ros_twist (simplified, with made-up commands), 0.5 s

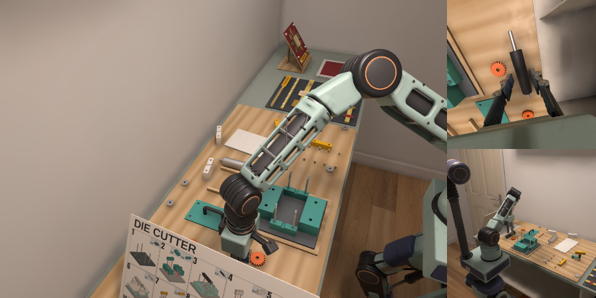R 507 292 885, 0 0 -100, -1 100 0, 44. Base. Camera 338 681 1657, 35 -67 -65, -90 -43 -4

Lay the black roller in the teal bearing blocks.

twist: {linear: {x: 0.000, y: 0.000, z: -0.041}, angular: {x: 0.00, y: 0.00, z: 0.00}}
gripper: {position: 0.044}
cmd_vel: {linear: {x: 0.000, y: 0.000}, angular: {z: 0.000}}
